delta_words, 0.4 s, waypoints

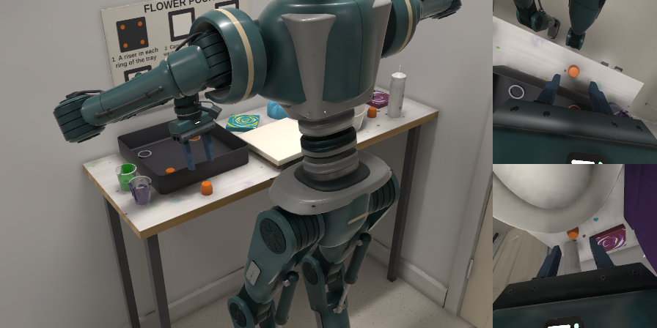R 375 667 1586, 42 90 14, -33 0 94, 54. L -138 664 1153, 16 97 -17, -71 0 -70, 54. Base. Camera 758, -1 51 86, 100 3 0

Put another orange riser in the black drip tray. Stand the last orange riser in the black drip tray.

R right 29 down 69 away 7 L right 11 down 72 near 9
